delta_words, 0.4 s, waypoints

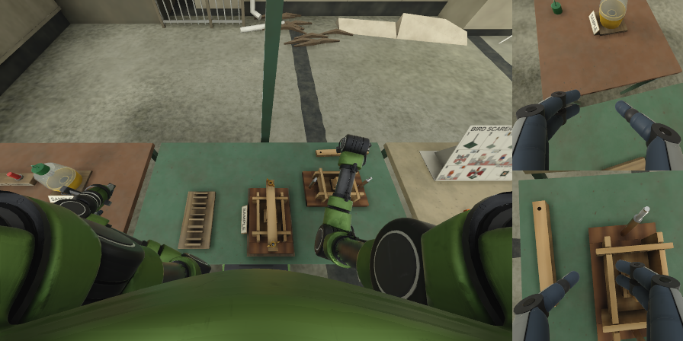R 432 736 437, 37 93 -5, 0 -5 -100, 51, tips 0 -35 145, 12 34 146, -12 34 147. L -558 632 205, -51 85 16, 31 0 95, 50, tips 0 34 145, 12 -33 146, -12 -33 147. Base. Head 0 62. Camera 875, 0 88 47, 100 0 0

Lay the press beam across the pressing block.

R right 59 down 59 away 141 tipaway 1 ccw 2 tipright 3 open 1t500500500i500500500m500500500 L near 1 open 1t500499500i500500500m500501500 B500500500
